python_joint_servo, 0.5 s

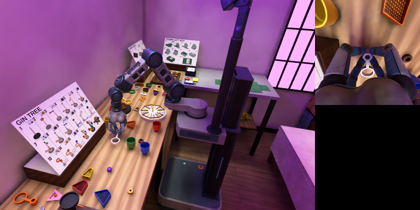R joints -5 -34 29 108 0 42 -107, 521 254 46, 0 0 -100, -83 56 0, 20, tips 0 -19 156, 19 0 156, 0 20 157, -19 0 156. Torso joints 592. Base. Camera 90 1104 802, 18 -84 -51, -97 -24 4
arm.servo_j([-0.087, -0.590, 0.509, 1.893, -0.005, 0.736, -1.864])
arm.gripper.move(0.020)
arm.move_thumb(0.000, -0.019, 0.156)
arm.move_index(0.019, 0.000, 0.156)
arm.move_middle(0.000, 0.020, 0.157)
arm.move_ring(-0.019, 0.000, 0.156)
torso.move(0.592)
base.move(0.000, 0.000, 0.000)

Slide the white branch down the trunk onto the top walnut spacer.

arm.servo_j([-0.048, -0.480, 0.201, 1.899, 0.003, 1.041, -1.453])
arm.gripper.move(0.005)
arm.move_thumb(0.000, 0.002, 0.144)
arm.move_index(-0.013, 0.000, 0.135)
arm.move_middle(0.000, -0.013, 0.134)
arm.move_ring(0.013, 0.000, 0.135)
